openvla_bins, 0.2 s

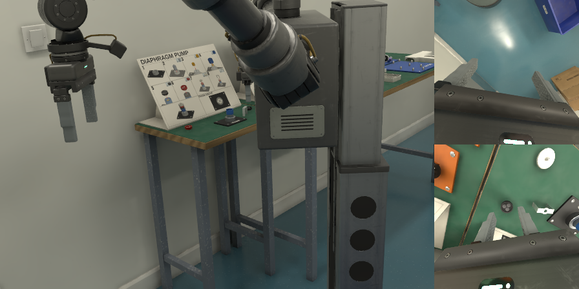R 132 -198 2093, 7 94 33, -5 33 -94, 45. L -249 -36 912, 7 94 33, -6 33 -94, 110. Base. Camera 563, -7 -94 -33

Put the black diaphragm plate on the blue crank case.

129 134 130 128 128 128 103 128 128 128 128 128 128 255 128 128 128
